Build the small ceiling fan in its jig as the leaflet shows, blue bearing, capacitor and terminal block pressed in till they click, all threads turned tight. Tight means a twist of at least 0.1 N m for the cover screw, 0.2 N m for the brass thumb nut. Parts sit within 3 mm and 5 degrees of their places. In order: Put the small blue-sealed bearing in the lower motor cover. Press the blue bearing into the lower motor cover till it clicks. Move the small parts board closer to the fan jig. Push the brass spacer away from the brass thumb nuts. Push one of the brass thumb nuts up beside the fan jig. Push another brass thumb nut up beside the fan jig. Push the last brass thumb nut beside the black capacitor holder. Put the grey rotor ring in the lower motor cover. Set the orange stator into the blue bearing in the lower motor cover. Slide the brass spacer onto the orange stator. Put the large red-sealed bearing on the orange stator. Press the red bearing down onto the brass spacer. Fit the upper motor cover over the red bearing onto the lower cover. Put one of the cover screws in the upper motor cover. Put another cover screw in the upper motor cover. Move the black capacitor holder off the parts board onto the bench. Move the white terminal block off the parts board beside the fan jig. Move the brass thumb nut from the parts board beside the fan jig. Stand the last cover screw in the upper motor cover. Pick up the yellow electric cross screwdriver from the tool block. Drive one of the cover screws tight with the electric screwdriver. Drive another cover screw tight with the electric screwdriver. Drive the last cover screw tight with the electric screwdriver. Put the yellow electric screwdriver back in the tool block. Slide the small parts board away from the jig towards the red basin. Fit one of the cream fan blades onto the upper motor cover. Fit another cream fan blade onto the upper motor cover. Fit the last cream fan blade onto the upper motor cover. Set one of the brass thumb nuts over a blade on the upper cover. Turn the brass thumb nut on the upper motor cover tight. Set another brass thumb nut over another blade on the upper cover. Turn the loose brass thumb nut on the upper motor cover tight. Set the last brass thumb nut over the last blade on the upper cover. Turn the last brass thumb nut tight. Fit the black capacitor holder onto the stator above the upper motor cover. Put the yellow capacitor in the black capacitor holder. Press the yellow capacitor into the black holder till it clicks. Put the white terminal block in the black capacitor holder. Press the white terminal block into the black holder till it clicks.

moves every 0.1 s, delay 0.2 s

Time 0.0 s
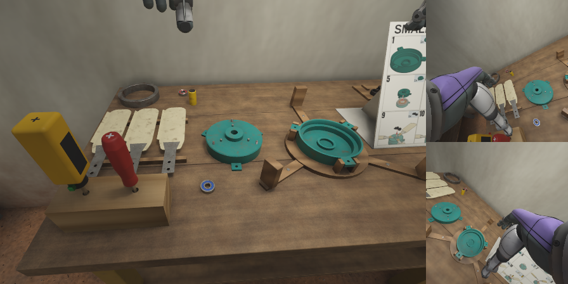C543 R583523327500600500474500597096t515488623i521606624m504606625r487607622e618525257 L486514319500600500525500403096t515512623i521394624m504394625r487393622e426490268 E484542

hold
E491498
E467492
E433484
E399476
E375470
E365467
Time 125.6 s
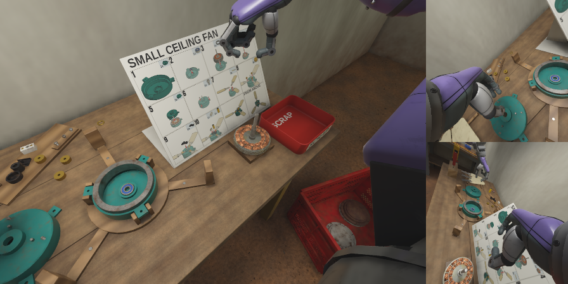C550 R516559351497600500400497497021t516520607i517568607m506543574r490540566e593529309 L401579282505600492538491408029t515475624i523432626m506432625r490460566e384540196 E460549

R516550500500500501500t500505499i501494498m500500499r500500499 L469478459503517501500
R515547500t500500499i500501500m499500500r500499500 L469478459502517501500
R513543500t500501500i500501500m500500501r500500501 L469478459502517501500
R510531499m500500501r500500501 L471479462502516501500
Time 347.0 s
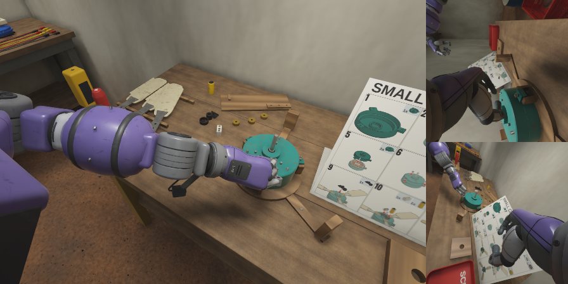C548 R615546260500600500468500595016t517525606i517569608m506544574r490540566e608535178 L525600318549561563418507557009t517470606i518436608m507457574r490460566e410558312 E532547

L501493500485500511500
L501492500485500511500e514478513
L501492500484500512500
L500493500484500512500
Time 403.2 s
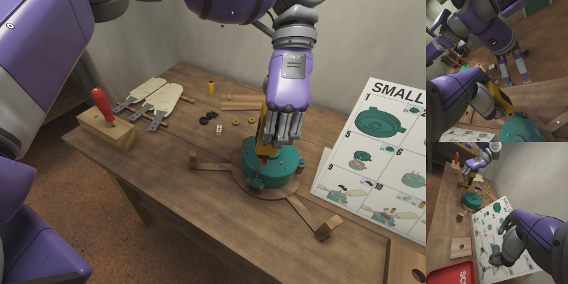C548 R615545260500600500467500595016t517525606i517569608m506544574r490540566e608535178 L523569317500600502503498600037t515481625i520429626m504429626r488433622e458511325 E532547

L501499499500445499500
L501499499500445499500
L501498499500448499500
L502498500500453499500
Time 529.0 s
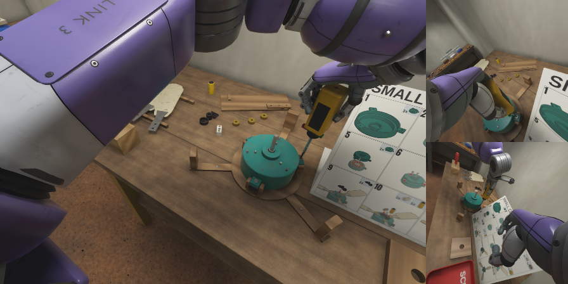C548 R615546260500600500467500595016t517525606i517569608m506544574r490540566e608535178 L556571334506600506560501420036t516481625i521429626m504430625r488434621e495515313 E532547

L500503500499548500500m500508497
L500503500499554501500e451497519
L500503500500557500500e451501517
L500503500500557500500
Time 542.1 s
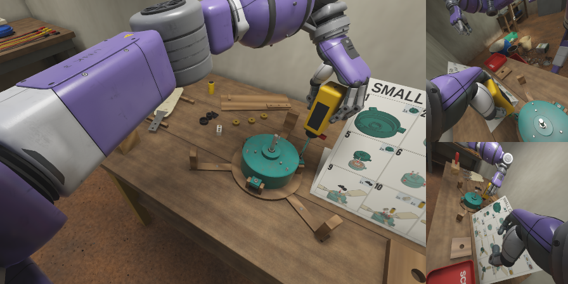C548 R615546260500600500468500595016t517525606i517569608m506544574r490540566e608535178 L556571333496600495443502582036t516481625i522430625m505430625r488434621e486531320 E532547

hold
L500499500
L500495500500498500500
L500494500500487500500
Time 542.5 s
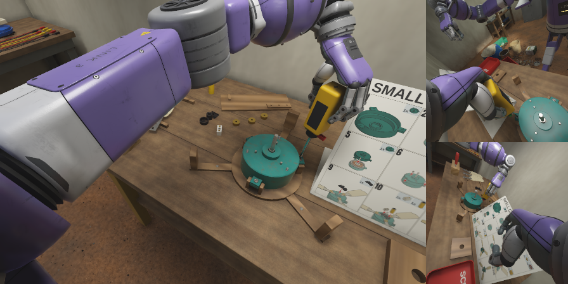C548 R615545260500600500467500595016t517525606i517569608m506544574r490540566e608535178 L556571333495600495450502587036t516481625i522430625m505430625r488434621e491530318 E532547

L500494500500473500500
L499496500499460499500e446503521
L500497500499450499500t502471492i499517496e438498517
L500498500499447499500
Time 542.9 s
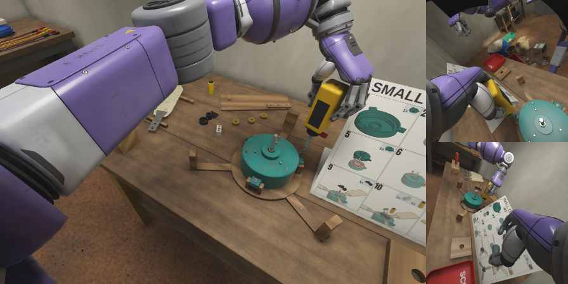C548 R615545260500600500467500595016t517525606i517569608m506544574r490540566e608535178 L556570333495600495435501576036t516481625i522430626m505430625r488434621e482531322 E532547

L500498500500449499500
L500499500500451499500t502472492i499516495r500502500
L500498500500452499500t502473493r500501500e482474499
L500498500499453499500t502474493i499515496m500508497
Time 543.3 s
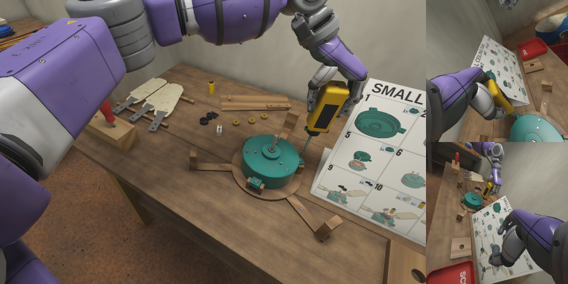C548 R615546260500600500467500595016t517525606i517569608m506544574r490540566e608535178 L556570333500600493401501515036t516481625i522430626m505430625r488434621e461529328 E532547

Re500500500 L501498500499453499500t502473493r501502499e505488498
L501499500499453500500t502471492i499516496m500509497
L501499500500450500500
L500498501500447500500
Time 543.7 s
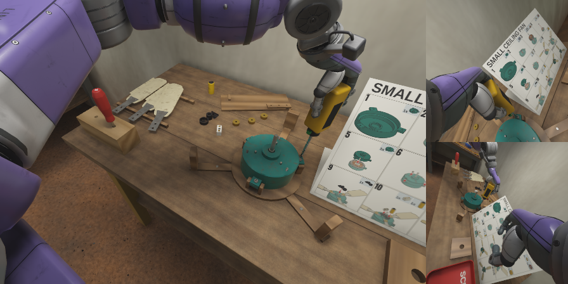C548 R615546260500600500467500595016t517525606i517569608m506544574r490540566e608535178 L557569333505600494414501449036t516481625i522429626m504430625r488434622e457521327 E532547

L500498501500445500500e543491490
L500499500500443501500e550487484
L500499500500443501500
L499499500500446501500e548500480
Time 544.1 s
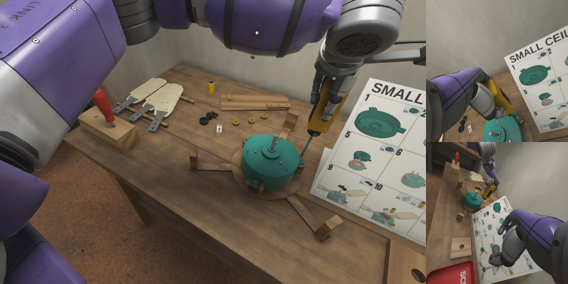C548 R615546260500600500468500595016t517525606i517569608m506544574r490540566e608535178 L557569334508600498469501405036t516481625i522429626m504430625r489434621e470518325 E532547

L499500499499452501500e542500479
L499499498499463501500e534497481
L499498498500479501500
L499499499
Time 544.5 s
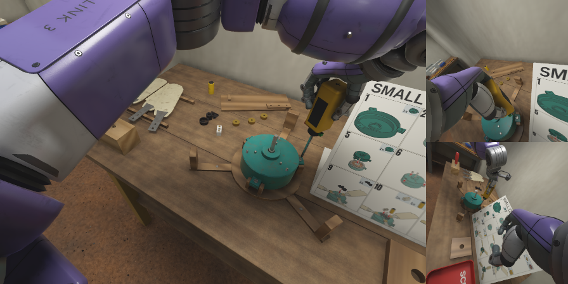C548 R615546260500600500468500595016t517525606i517569608m506544574r490540566e608535178 L557569334507600504544500410036t516481625i522429626m504430625r489434621e490516316 E532547

L499501500500499500500e502499499
Le501496499
hold
hold
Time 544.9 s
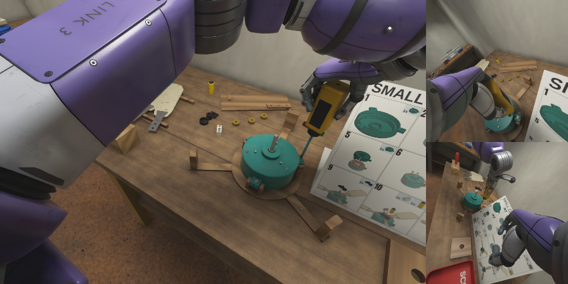C548 R615546260500600500467500595016t517525606i517569608m506544574r490540566e608535178 L556569334505600505560501420036t516481625i522429626m504430625r489434621e494515313 E532547

Lt502472492r500501500
hold
hold
L500501500
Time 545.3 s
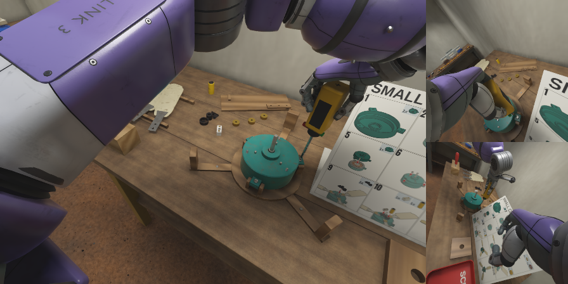C548 R615546260500600500467500595016t517525606i517569608m506544574r490540566e608535178 L556570334506600505560501420036t516481625i522429626m504430625r489434621e494515313 E532547

L499503499501500499500
L499505499
L499505500501502500500
L500504500500513500500
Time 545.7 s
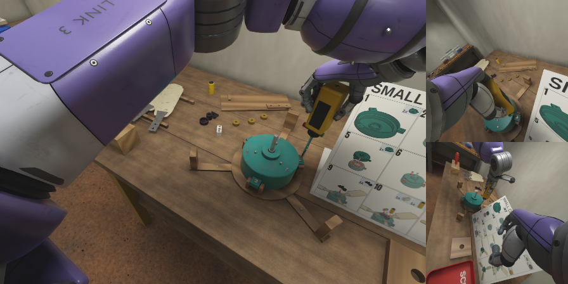C548 R615546260500600500467500595016t517525606i517569608m506544574r490540566e608535178 L556570334506600506560501420036t516481625i522429626m504430625r488434622e494515313 E532547

L501502500500526500500
L500502500500540500500
L500502501500550500500e456493518
L500502501499556500500
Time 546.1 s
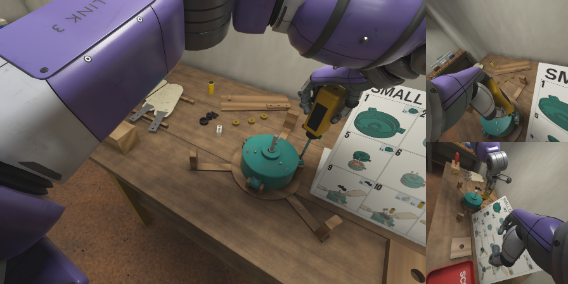C548 R615546260500600500467500595016t517525606i517569608m506544574r490540566e608535178 L556572334507600505544502410036t516481625i522429626m504430625r488434622e490515316 E532547

L500502500499555500500
L500502500500556500500e451507513
L500502500500555500500
L500502500499551500500e468510506
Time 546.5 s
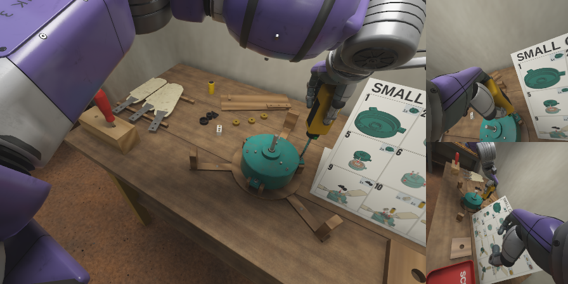C548 R615546260500600500467500595016t517525606i517569608m506544574r490540566e608535178 L557572334509600499471501404036t516480624i522429626m504430625r488434622e471514324 E532547

Re500497498 L500502500499547500500e479509504
L500502501499544499500
L500502500499543500500
L501502500500543500500e506530503
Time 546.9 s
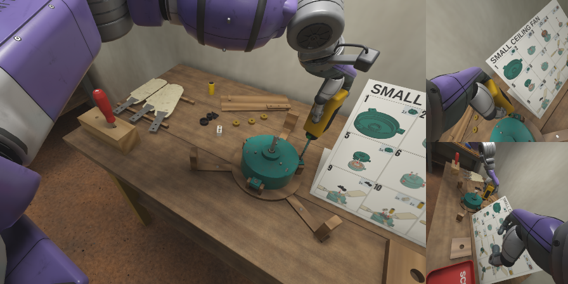C548 R615546260500600500468500595016t517525606i517569608m506544574r490540566e608534177 L557572334505600493414501449036t516480624i522429626m504430625r488434622e458517327 E532547

Re500504502 L501502500500546500500
L500502500499549500500
L500502499499552500500
L500502499500554500500
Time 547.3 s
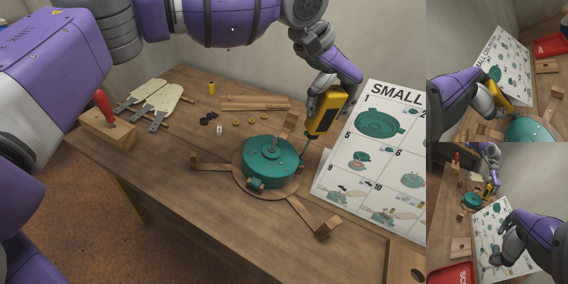C548 R616546260500600501468500595016t517525606i517569608m506543574r490540566e608535177 L557572334501600492400501509036t516480624i522429626m504430625r488434622e460528328 E532547

L500502499500549500500
L500502498500542501500
L500502498500526501500
L500502499500512501500
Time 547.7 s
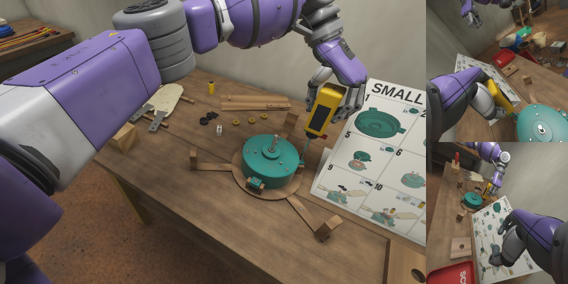C548 R615546260500600500468500595016t517525606i517569608m506544574r490540566e608535178 L556572334496600493431503573036t517480624i522429626m504430625r488434622e481532323 E532547

hold
hold
L500497500
L500493500501498501500
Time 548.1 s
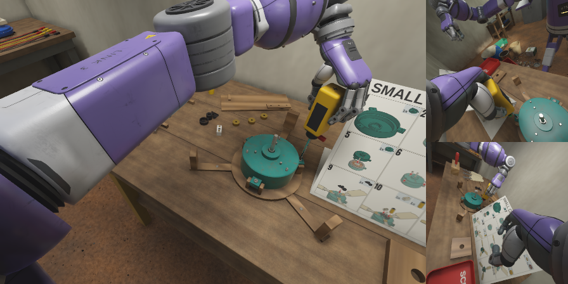C548 R615546260500600500467500595016t517525606i517569608m506544574r490540566e608535178 L556572333495600494450503587036t517480624i522429626m504430625r488434622e492531317 E532547

L500492500501486501500t500472492i499517495r500502500e477498513
L499493501500473501500e457499520
L498496501500459500500e441500523
L499497501500449500500e436497519
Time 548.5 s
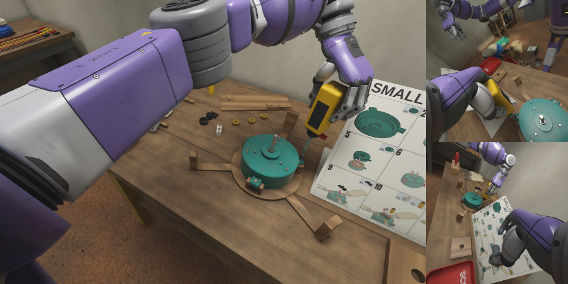C548 R615546260500600500467500595016t517525606i517569608m506544574r490540566e608535178 L556570333494600494444501583036t516480624i521429626m504429625r488434622e488530319 E532547

L500498500499446499500
L500499499499448499500
L500497499500451499500e469478502
Re500499500 L500497500500454499500r500503499
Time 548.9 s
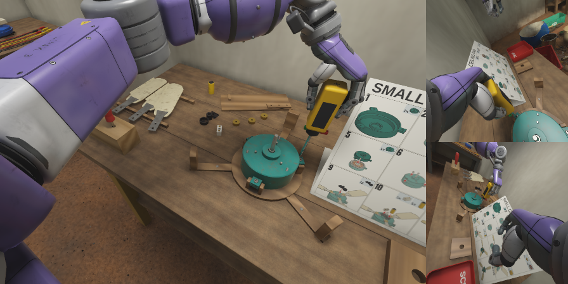C548 R615546260500600500467500595016t517525606i517569608m506544574r490540566e608535178 L556570334497600492405500532036t516480624i521429626m504429625r488434622e466529327 E532547

L500498500500455499500
L500497500500454499500e502482497
L500500499500453500500
L501498500500449499500
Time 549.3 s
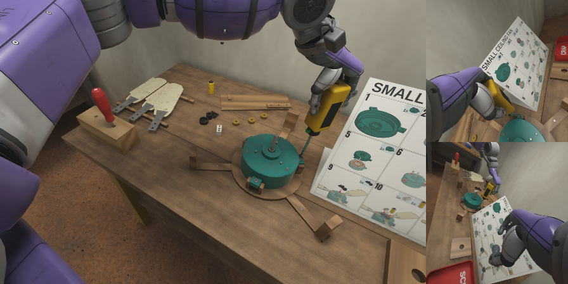C548 R615545260500600500468500595016t517525606i517569608m506544574r490540566e608535178 L556569334504600492406501466036t516480624i521429626m504429625r488434622e457519327 E532547

L500499501500447500500e536486492
L500499500500444500500
L500498500500443500500e551490485
L500499500500444500500
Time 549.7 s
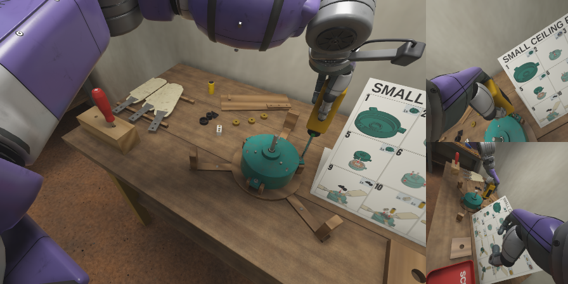C548 R615546260500600500467500595016t517525606i517569608m506544574r490540566e608535178 L556569334508600496450501413036t516480624i521429626m504429625r488434622e465514325 E532547

L499499499500445501500
L499500498500452501500e546507481
L499499498500462501500
L499499498500477501500
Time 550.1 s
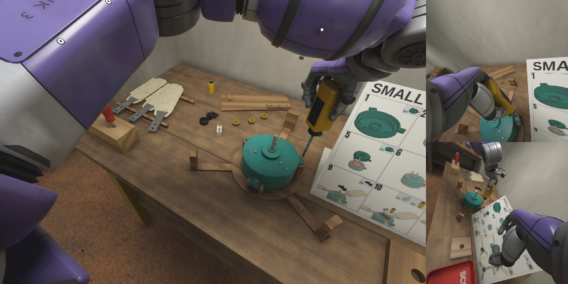C548 R615546260500600500467500595016t517525606i517569608m506544574r490540566e608535178 L556569334509600504528501404036t516480624i521429626m504429625r488434622e485513318 E532547

hold
hold
hold
hold
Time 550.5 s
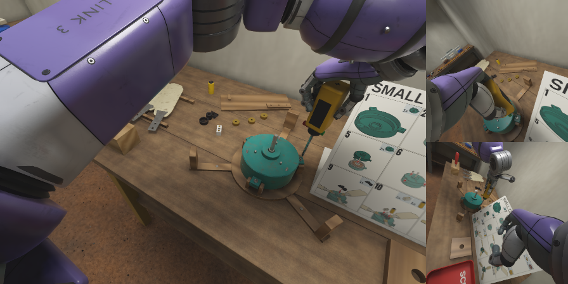C548 R615546260500600500467500595016t517525606i517569608m506544574r490540566e608535178 L556569334506600507560502420036t516480624i521429626m504429625r488434622e494515314 E532547

hold
L500499500
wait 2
L500502500499500501500
L500505500
L500507500499499501500
L500506500499501500500
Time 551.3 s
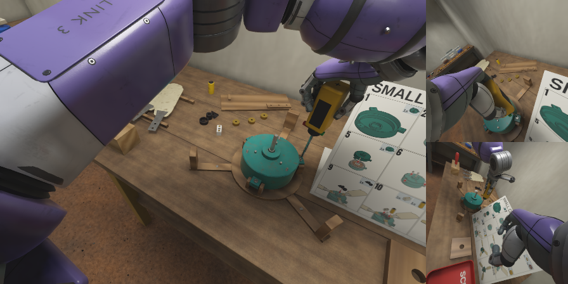C548 R615546260500600500467500595016t517525606i517569608m506544574r490540566e608535178 L556569334506600506560501420036t516480624i521429626m504429625r488434622e494515314 E532547

L500504500500510500500e492497504
L500503500500521500500e483495509
L500503501500532500500t501470492i499518495r501503499
L500503501500538500500e467494515
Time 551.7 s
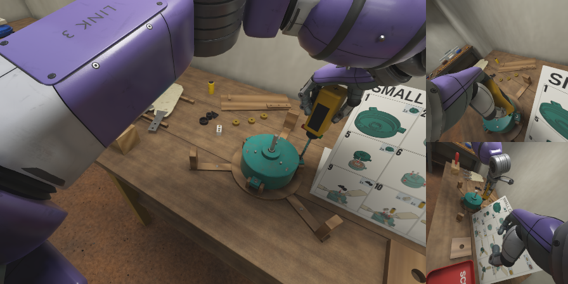C548 R615546260500600500467500595016t517525606i517569608m506544574r490540566e608535178 L556572334505600505556501417036t516481624i521429625m504430625r488434622e493516314 E532547

L500503500500536500500
L500503499499529500500r501502500
L500502499500520500500
L500502500500512500500
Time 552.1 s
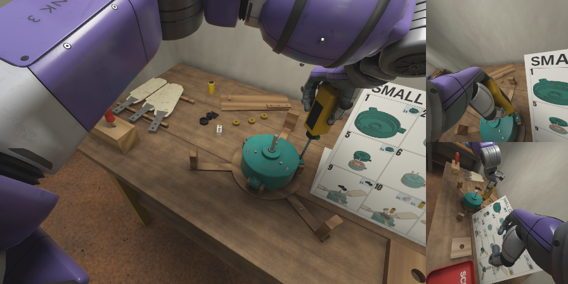C548 R615546260500600500467500595016t517525606i517569608m506544574r490540566e608535178 L557572334507600503511502401036t516481625i521429625m504430625r488434622e482514320 E532547

hold
hold
L500502500500501500500
hold
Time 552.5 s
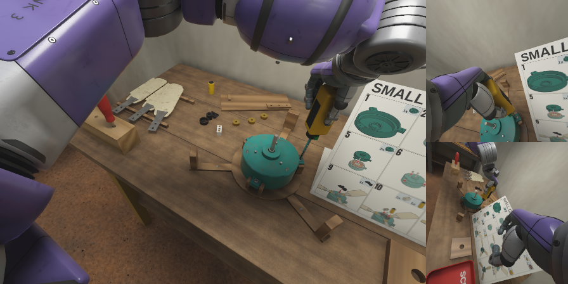C548 R615546260500600500468500595016t517525606i517569608m506544574r490540566e608535178 L557572334508600501492502400036t516481625i521429625m504430625r489434622e477514322 E532547

L500502500500502500500
L500503499500509500500
L500503499500517500500e485499504
L499503500500522501500
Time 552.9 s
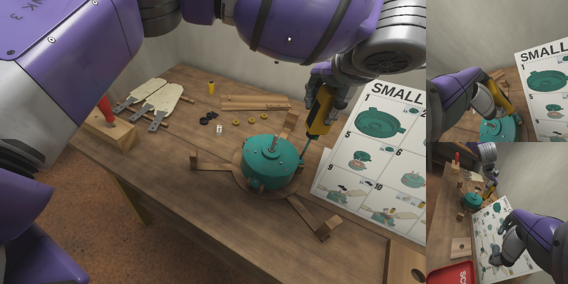C548 R615546260500600500468500595016t517525606i517569608m506544574r490540566e608535178 L557572334508600501491502400036t516481625i521429625m504430625r489434622e476514322 E532547

L499503500500523501500
L500503500499517500500
L500502500499511500500
Lt498470492r500502499
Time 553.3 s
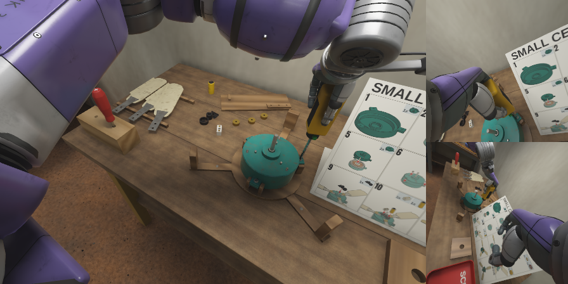C548 R615545260500600500467500595016t517525606i517569608m506544574r490540566e608535178 L557572334507600499464502407036t517481625i521429625m504430625r489435622e470514324 E532547

L500503499500502500500
Lt497471492
hold
L500502500500502500500
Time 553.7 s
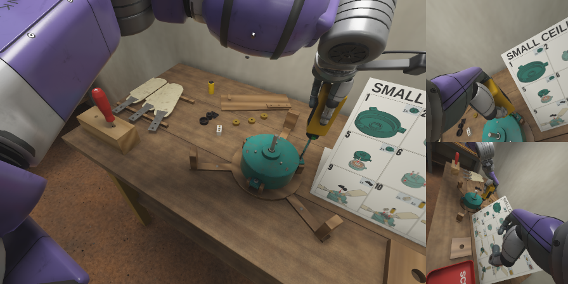C548 R615546260500600500468500595016t517525606i517569608m506544574r490540566e608535178 L557572334508600498456502410036t518481625i521429625m504430625r489436621e467515325 E532547

L500502500500509500500t496471492m500508498r500501500
L500503500500518500500
L500503500500527500500e481506504
L499503500500532500500
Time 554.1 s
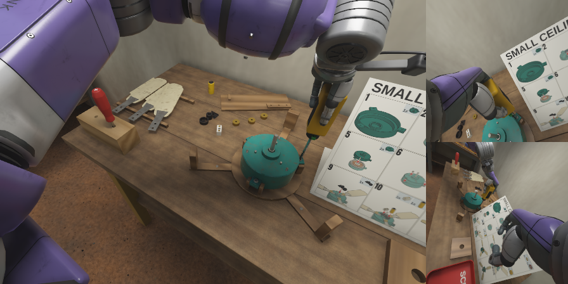C548 R615546260500600500467500595016t517525606i517569608m506544574r490540566e608535178 L557572334508600498452502413036t518481625i520429625m504430625r488436621e466515325 E532547

L500503500500530500500t494471492
L500503500500525500500
L500502500500518500500e493505502
L500503500500512500500t492472492m501507498
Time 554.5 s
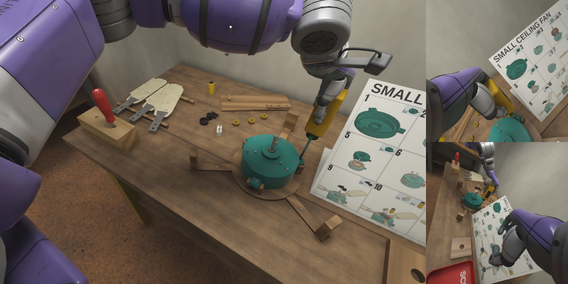C548 R615546260500600500467500595016t517525606i517569608m506544574r490540566e608535178 L557572334506600495422502437036t519480625i520429626m504431625r488436621e459518327 E532547

hold
L500502500500503500500t490473492i501518495
hold
Lt489473492
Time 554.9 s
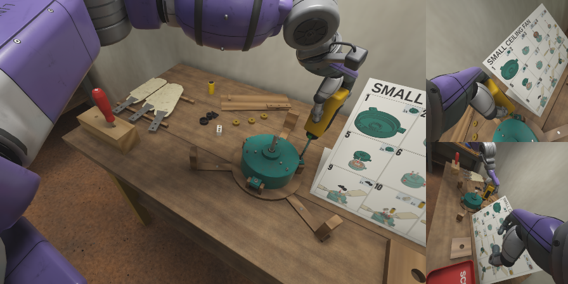C548 R615546260500600500468500595016t517525606i517569608m506544574r490540566e608535178 L557572334506600494413502451036t519480625i520429626m504431625r488437621e457519327 E532547

L500503499500503500500t489472492
L500503499500511500500
L499503499500520500500
L499503499500524500500
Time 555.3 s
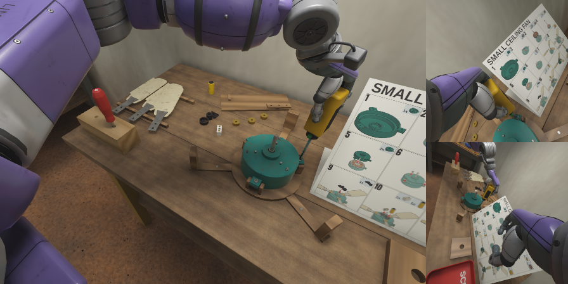C548 R615546260500600500468500595016t517525606i517569608m506544574r490540566e608535178 L557572334506600495413502452036t519480625i521428626m504431625r488436621e457519327 E532547

L500503499500524500500t488473491
L500503499500519500500e503507501
L500503499500513500500t487472491i500519495r501501500
L500502499500508500500t487469489i500521494m501508497
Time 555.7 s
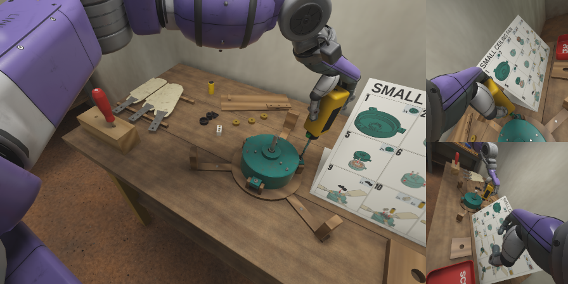C548 R615546260500600500467500595016t517525606i517569608m506544574r490540566e608535178 L557572334504600493403502477036t519480625i521428626m504431625r488436621e457523328 E532547

Lt487467489i500522494
hold
hold
L500502499500499501500t487468489i501522494
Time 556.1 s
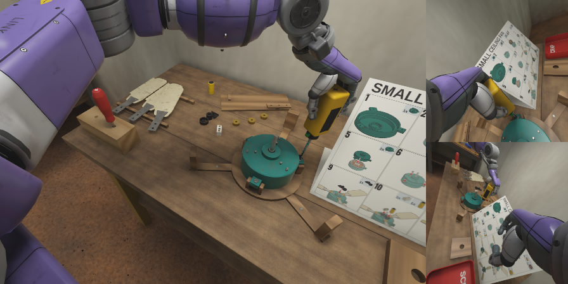C548 R615546260500600500467500595016t517525606i517569608m506544574r490540566e608535178 L557572334504600493401503486036t519480625i520428626m504431625r488437621e457523328 E532547

L500502499500495501500
L500502500500489500500t487470490i501520494
L499502500500486500500
L499502500500483500500t489471491i500518495m500508498
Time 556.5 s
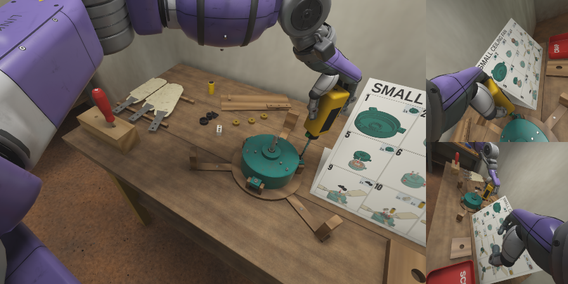C548 R615546260500600500467500595016t517525606i517569608m506544574r490540566e608535178 L557572334504600493402502480036t517480625i521428626m504430625r489436622e457522328 E532547

L500501500500483500500
L500501500500485500500t493470491e503491498
L500501500500489500500t497471491i499515496m500510497r501506498
L500497500500494500500t500472492i498513496
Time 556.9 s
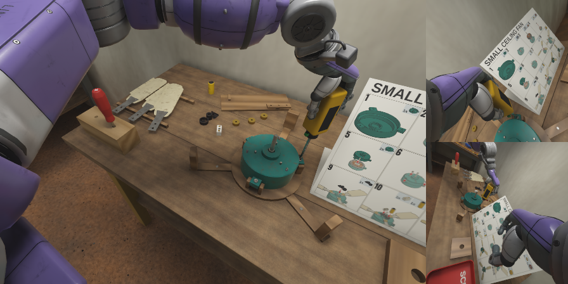C548 R615546260500600500467500595016t517525606i517569608m506544574r490540566e608535178 L557572334505600494410502456036t508481624i523431625m505429626r489432623e457519327 E532547

L499492500t503473493i498512497m500509497
L500483500500500500500t504474494i499511497r500506498
L500472500t505474494
L499461500t506474494
